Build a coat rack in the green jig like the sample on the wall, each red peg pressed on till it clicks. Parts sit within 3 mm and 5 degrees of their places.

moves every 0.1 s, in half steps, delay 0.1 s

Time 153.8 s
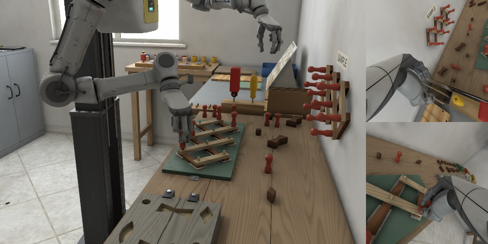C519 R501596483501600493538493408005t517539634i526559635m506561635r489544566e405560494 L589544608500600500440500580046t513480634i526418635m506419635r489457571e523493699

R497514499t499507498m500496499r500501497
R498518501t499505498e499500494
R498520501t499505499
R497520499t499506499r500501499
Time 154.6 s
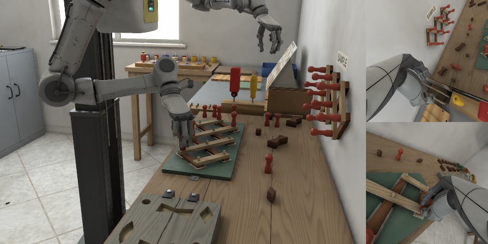C519 R501600483501600493538493408006t517539634i526559635m506562636r489546562e405560493 L589544608500600500440500580046t513480634i526418635m506419635r489457571e523493699

hold
Rt501511497i498494498m500493498r500499501
Rt502518495i498491497m500490497
Rt501515495i498493497m500491497
R495512498t500505498i499498499m500497499r500501499
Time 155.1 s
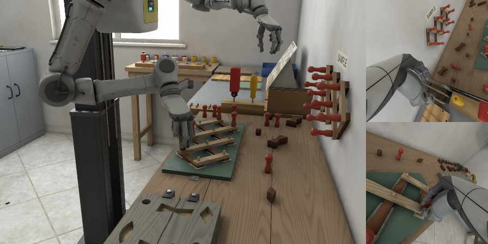C519 R501600483501600493538493408007t517538634i526559635m506563635r489546561e405560493 L589544608500600500440500580046t513480634i526418635m506419635r489457571e523493699

R496504497t500499500i500501500m500500499
R496504497m500501500
Rt500499500i500501500
Rt500499500i500501500m500501500
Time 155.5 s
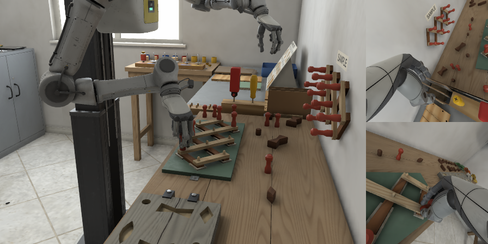C519 R501600483501600493538494408009t516537634i526560635m506564635r489547561e405560494 L589544607500600500440500580046t513480634i526418635m506419635r489457571e523493699

Rt500498500i500503500m500503500
Rt499494500i500509500m500507500r500499503
R497498499t498489500i500515499m500512500r500499505
R497488499t498488500i499516499m500512500r500499506
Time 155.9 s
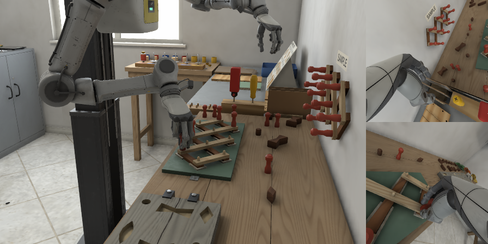C519 R501600483501600493538494408016t516534634i526565636m506568635r489547561e405560494 L589544608500600500440500580046t513480634i526418635m506419635r489457571e523493699

R499474498t498491500i499511500r500499506
R499456498t499496500i499504501r500498505e510504497
R501440497m501501500r500498504e519508497
R511426494502500499500e536518499
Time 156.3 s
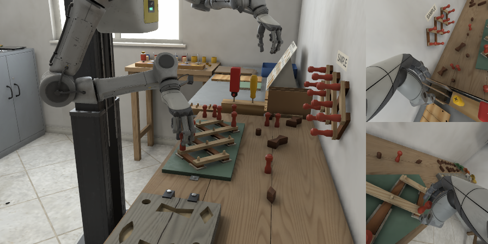C519 R501595483501600493538494408042t514522634i525580635m506580635r489545569e405560494 L589544608500600500440500580046t513480634i526418635m506419635r489457571e523493699

R526418489e564530500
R556430477503500501500e603538493
R584452466e628540484
R600486462503500501500e626530481
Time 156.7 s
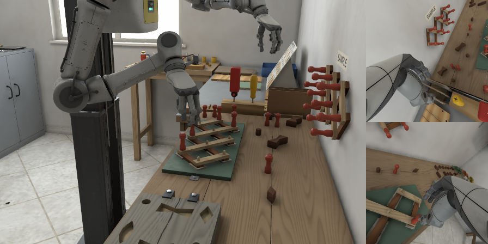C519 R505581482501600494538494408042t514522634i525580636m507580635r489543571e418566493 L589544608500600500440500580046t513480634i526418635m506419635r489457571e523493699

R604510461503500501500e610518477
R604524461504500500500e599510477
R602528461e590504477
R599530461502500499500e584500478
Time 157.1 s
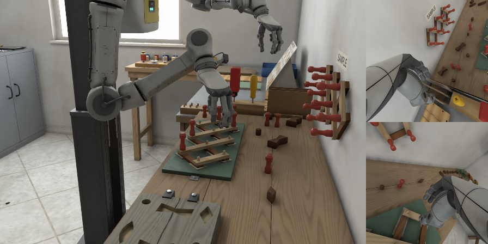C519 R530580473500600498538498408042t514522634i525580636m507580635r489543571e443570489 L590544607500600500440500580046t513480634i526418635m506419635r489457571e523493699

R596528463502500499500e578494481
R584528466e568492482
R573528470501500497500e555492484
R558526476e544494488
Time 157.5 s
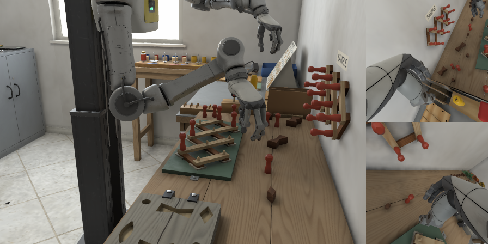C519 R550586466499600499538500408042t514522634i525580636m507580635r489543571e460569485 L589544608500600500440500580046t513480634i526418635m506419635r489457571e523493699

R544524481501500497500e532494492
R529524487e520496494
R514520492
R504512495
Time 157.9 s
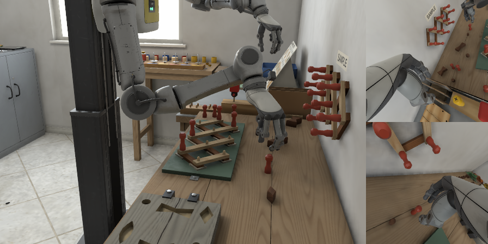C519 R561591462499600500538501408042t514522634i525580636m507580635r489543571e468568483 L589544608500600500440500580046t513480634i526418635m506419635r489457571e523493699

hold
hold
hold
R497520499t501504500i500495500m500497500
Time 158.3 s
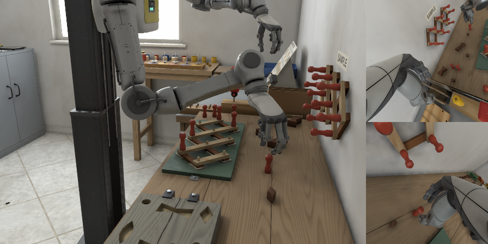C519 R562593462500600500538500408042t514522634i525580636m507580635r489543571e468568483 L589544608500600500440500580046t513480634i526418635m506419635r489457571e523493699

R497542499t501508500i500492500m500493500
R497548499t502510500i500489500m500490500
R497542499t502511500i500489500m500489500
R497530499t502511500i500493499m500489500
